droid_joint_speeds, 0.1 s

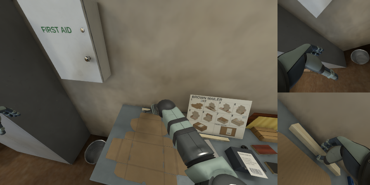R joints 94 10 -7 59 13 11 23, 661 -402 17, 17 -11 -98, 82 -54 21, 20, tips 13 24 104, 21 56 105, 5 56 105, -8 34 51. L joints 146 48 35 77 52 -20 -59, 582 405 358, 0 0 -100, -100 0 0, 81, tips 13 10 103, 18 -89 104, 3 -89 105, -11 -90 102. Torso joints 819. Base. Head -22 37. Camera 136 -32 716, 74 -30 -61, -38 -93 0

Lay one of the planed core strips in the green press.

[0.50, -0.03, -0.03, 0.70, 0.04, 0.21, 0.00, 0.94, 0.000, 0.000, 0.000, 0.000, 0.000, 0.000, 0.000, 0.000, 0.000, 0.000, 0.000, 0.000, 0.01, 0.01, 0.00, 0.01, 0.01, 0.00, 0.00, 0.00, 0.000, 0.000, 0.000, 0.000, 0.000, 0.000, 0.000, 0.000, 0.000, 0.000, 0.000, 0.000, 0.000, 0.000, 0.000, 0.00, 0.00, 0.00]
